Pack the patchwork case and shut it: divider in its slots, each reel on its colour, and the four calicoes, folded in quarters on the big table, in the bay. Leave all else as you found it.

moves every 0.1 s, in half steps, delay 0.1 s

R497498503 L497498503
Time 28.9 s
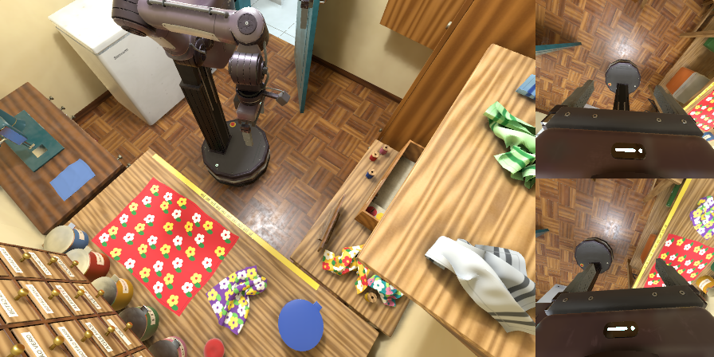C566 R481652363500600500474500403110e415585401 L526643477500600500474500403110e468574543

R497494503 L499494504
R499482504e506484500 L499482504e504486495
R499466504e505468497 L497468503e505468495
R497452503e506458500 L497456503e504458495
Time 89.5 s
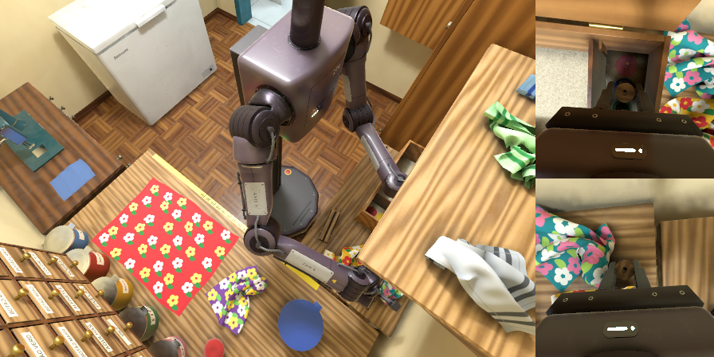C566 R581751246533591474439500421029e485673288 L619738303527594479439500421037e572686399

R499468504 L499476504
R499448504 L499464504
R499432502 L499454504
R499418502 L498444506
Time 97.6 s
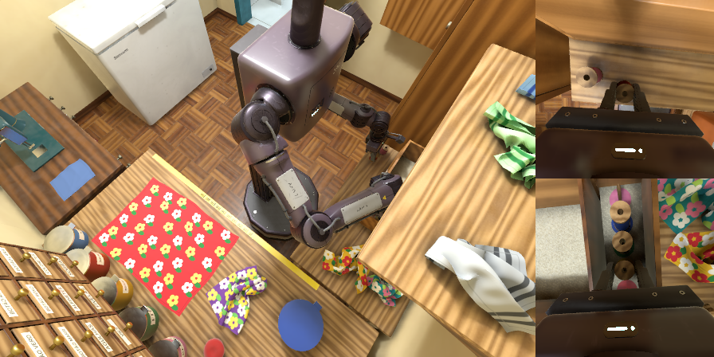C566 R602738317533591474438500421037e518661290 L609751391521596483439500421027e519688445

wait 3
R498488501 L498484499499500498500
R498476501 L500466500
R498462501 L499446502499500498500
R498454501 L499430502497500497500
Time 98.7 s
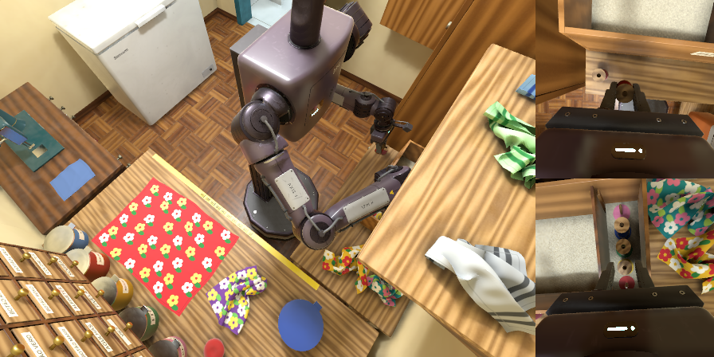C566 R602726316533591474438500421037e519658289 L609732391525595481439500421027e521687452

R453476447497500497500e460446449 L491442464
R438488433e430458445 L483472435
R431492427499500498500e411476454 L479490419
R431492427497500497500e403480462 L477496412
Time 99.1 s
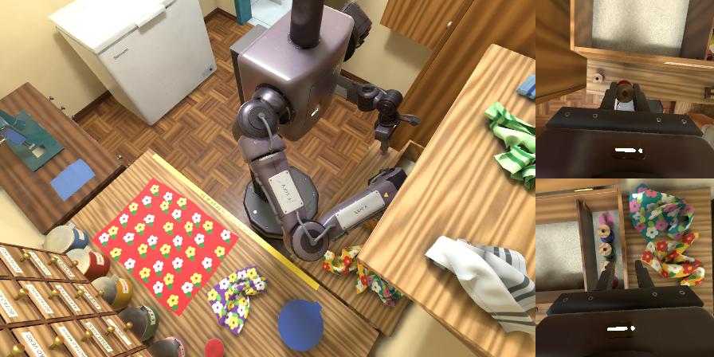C566 R592718306535590473438500421037e510649279 L608717383528594479439501421027e537689462

R431492428497500497500e397482469 L476500410
R433492429497500497500e394486478 L474500409
R433492427497500497500 L474498409
R435490430497500497500 L476498410
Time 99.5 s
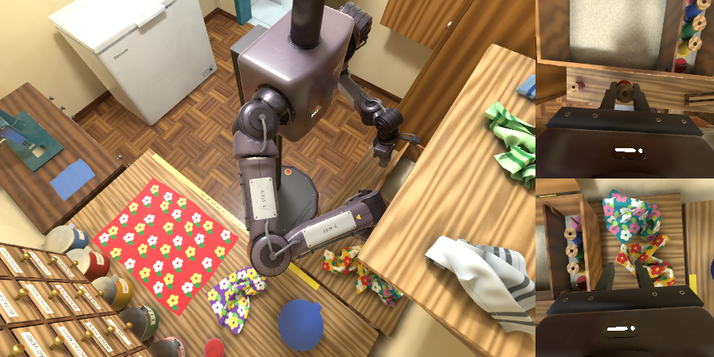C566 R577717289537588471438500421037e487645272 L603717364528594480439501421027e560692457

R441490438 L476498408
R450494448499500498500 L476498410
R465496463499500498500 L477498412
R477496477499500498500 L478498415
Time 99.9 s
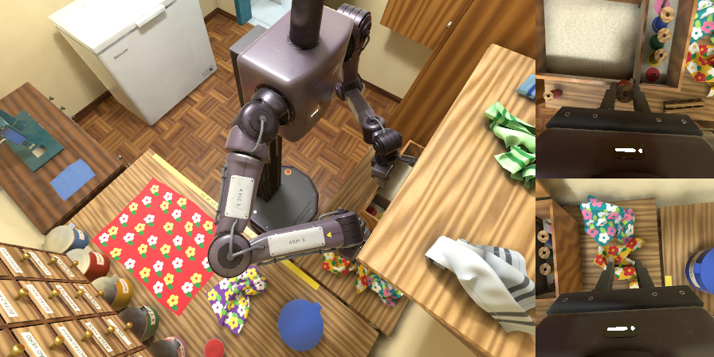C566 R564715275538587470439500421037e467639272 L598717343528594480439501421027e571694440

R490496491 L479502426
L483510441499502502500
L489524464503502505500
L494536484504500507500
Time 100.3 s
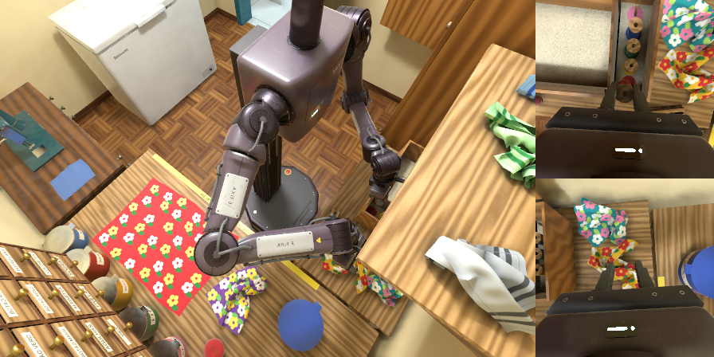C566 R561715271539587469439500421037e463637272 L594718326527594480439501421027e574693424

R499498504 L494538498502500507500
L496532505503500505500
L499522504
L499514504501500502500
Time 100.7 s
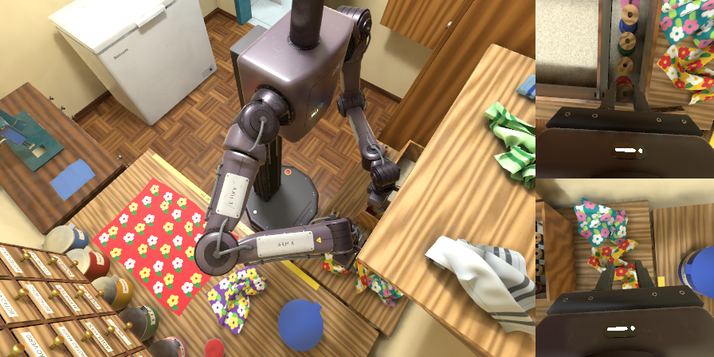C566 R561715271539587469439500421037e463637272 L593726324523596483438500421027e570694421

L499508504
hold
hold
hold
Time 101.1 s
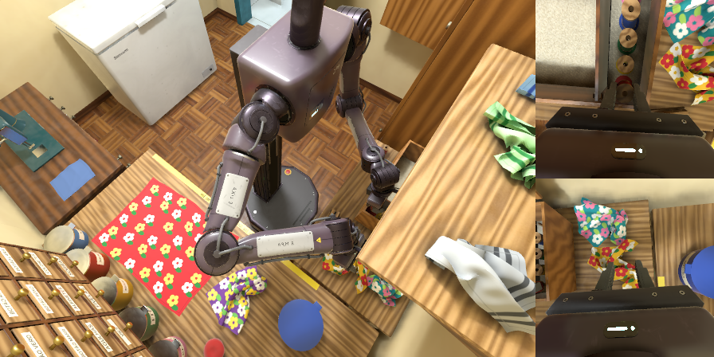C566 R561715271539587469439500421037e463637272 L593729324521596483438500421027e569694421

hold
hold
R501498504 L501498502
hold
L501498504
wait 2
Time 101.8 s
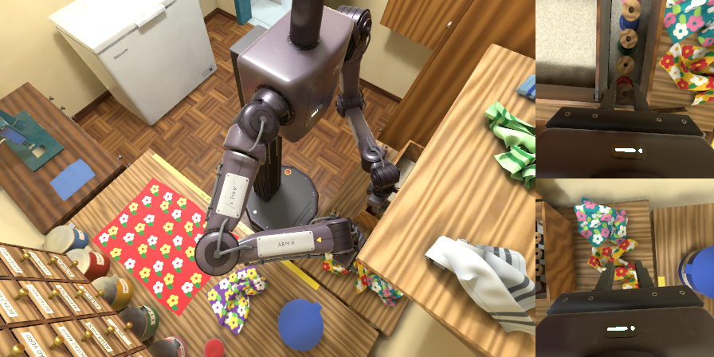C566 R561715272539587469439500421037e463637272 L593728324522596483438500421027e569694421

hold
L499504502
L499508502
L499510502
L499510504
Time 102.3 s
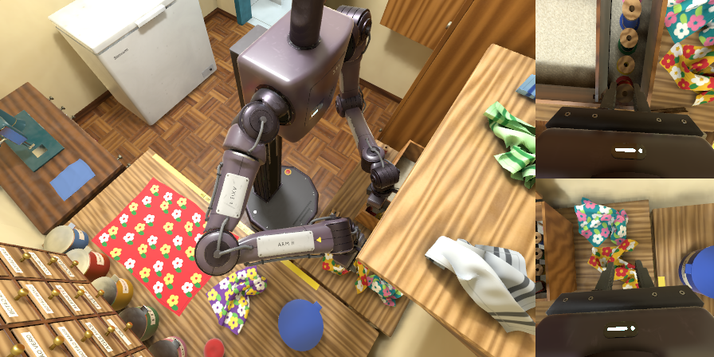C566 R561715272539587469439500421037e463637272 L593729324522596483438500421027e569694422

L499510504
L499510502
L499510502
L499508502
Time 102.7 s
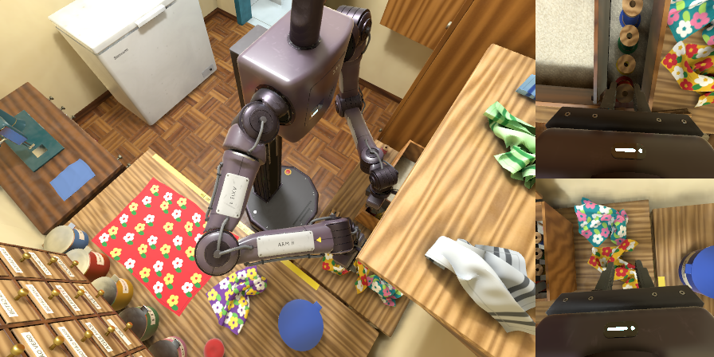C566 R561715272539587469439500421037e463637272 L593732324522596483438500421027e569694422

L501510504
L501510504
L499510504
L499510502
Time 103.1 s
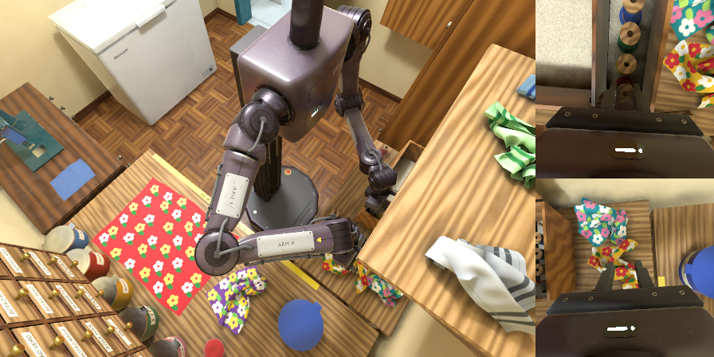C566 R561715272539587469439500421037e463637272 L593734324522596483438500421027e568694422

L499510502
L499510502
L499510504
L499508504
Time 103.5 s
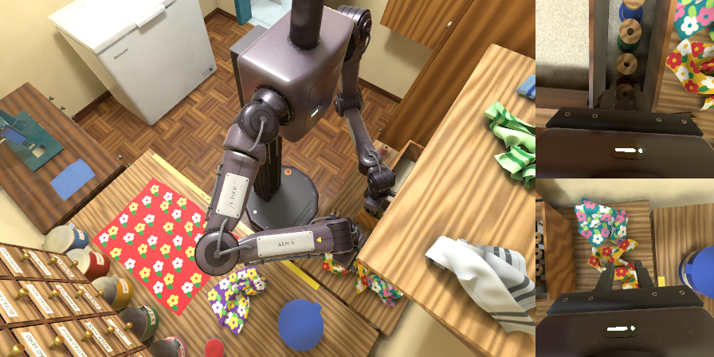C566 R561715272539587469439500421037e463637272 L593737324522596483438500421027e568694422

L499508504
hold
L499498502
hold
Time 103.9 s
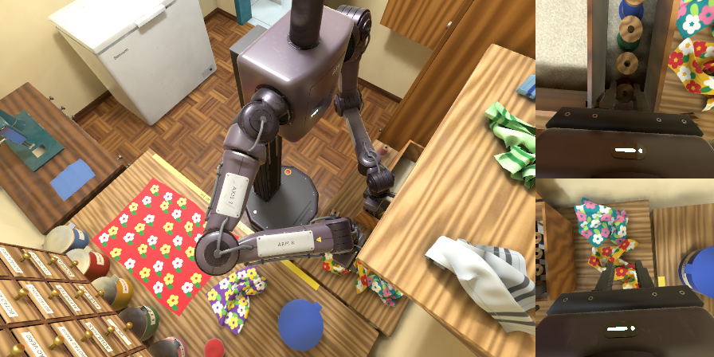C566 R561715272539587469439500421037e463637272 L593738324522596483438500421027e568694423

hold
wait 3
L499498504500500500510
L499500504500500500509
hold
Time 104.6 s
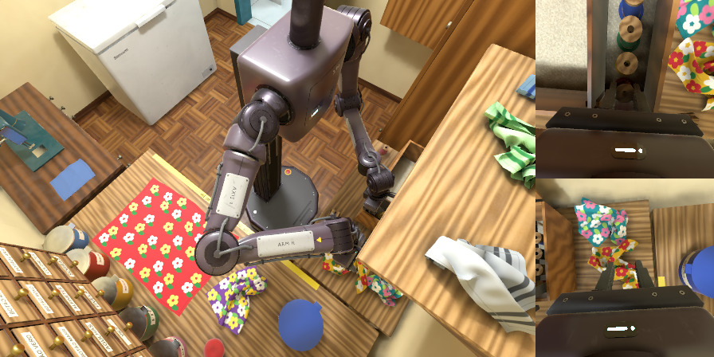C566 R561715272539587469439500421037e463637272 L593738324522596483438500421027e568694423

hold
hold
hold
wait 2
L499486502
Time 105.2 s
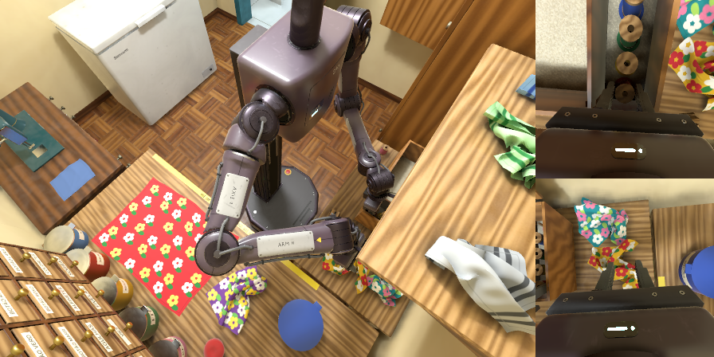C566 R561715272539587469439500421037e463637272 L593739324522596483438500421036e568694423

L502474501
L502462501
L499452502499500498500
L501442504
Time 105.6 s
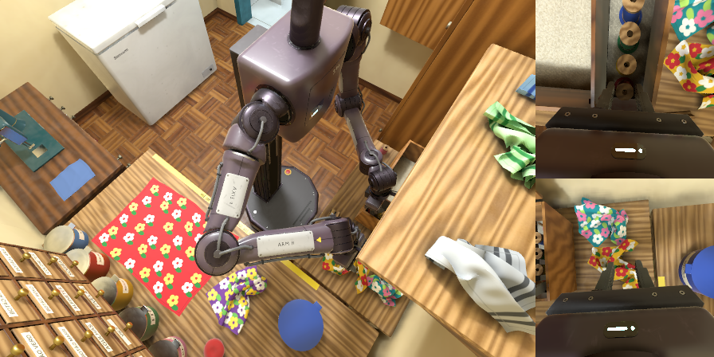C566 R561715272539587469439500421037e463637272 L593734324521596483438500421036e568694422

L505440512
L512454532498496499500
L522474556499492498500
L530488579499488498500
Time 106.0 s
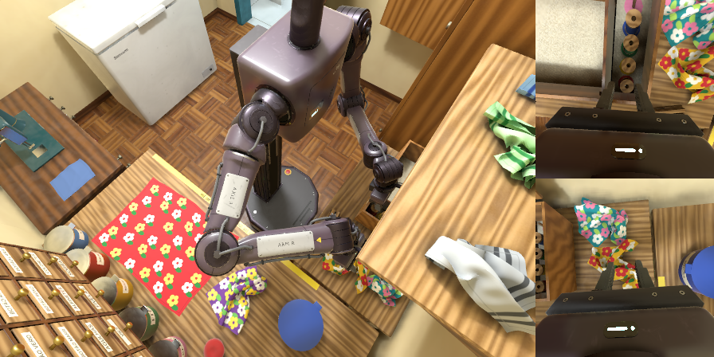C566 R561715272539587469439500421037e463637272 L594722327523596482439500420036e571694423

L536496591497488497503
L537500596499488498500
L537500596499488496500
L537500596499486496500
